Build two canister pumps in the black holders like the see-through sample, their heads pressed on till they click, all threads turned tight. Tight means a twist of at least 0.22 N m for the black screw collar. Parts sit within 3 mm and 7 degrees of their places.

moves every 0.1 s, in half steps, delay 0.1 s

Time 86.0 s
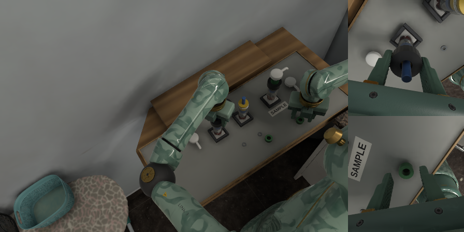C561 R567732356501600499594499466044e636662370 L494713352501600499574498433045e453667293

L500500500502598500500
L500498500502560500500
hold
L500498502500504502500
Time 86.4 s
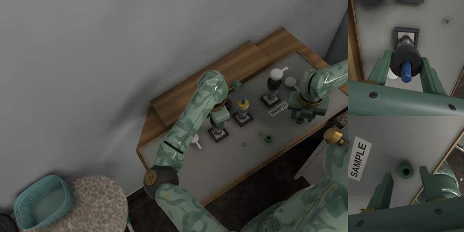C561 R566732356501600499594499466044e636662370 L494713352502600499536499407045e454671292

hold
hold
L500500500502498500513
hold
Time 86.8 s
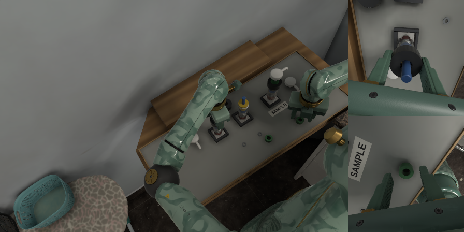C561 R567732356501600499594499466044e636662370 L494713352501600499535498406047e455670293

hold
hold
L500498498500494500500
L500498498500456500500
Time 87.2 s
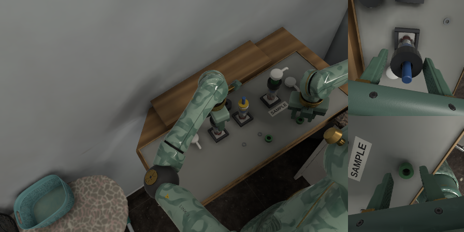C561 R567732356501600499594499466044e636662370 L494713352501600499536499407058e455671293

L500500500500416500500
L500500500500400502500e494482501
L500498498500396500500
L500498498502396500500
